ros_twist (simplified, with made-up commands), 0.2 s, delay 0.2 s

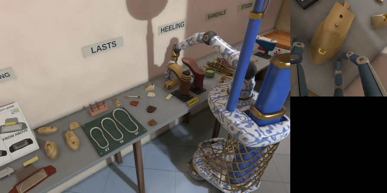R 570 292 35, -22 31 -93, 75 66 4, 72, tips 0 -99 138, 14 8 147, -15 8 146. Base. Camera -799 839 922, 78 -18 -59, -26 -96 -5

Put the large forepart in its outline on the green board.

twist: {linear: {x: -0.043, y: 0.047, z: -0.032}, angular: {x: 0.00, y: 0.00, z: 0.00}}
gripper: {position: 0.073}
thumb: {thumb_x: 0.000, thumb_y: 0.000, thumb_z: 0.000}
index: {index_x: 0.000, index_y: 0.000, index_z: 0.000}
middle: {middle_x: 0.000, middle_y: 0.000, middle_z: 0.000}
cmd_vel: {linear: {x: 0.000, y: 0.000}, angular: {z: 0.00}}
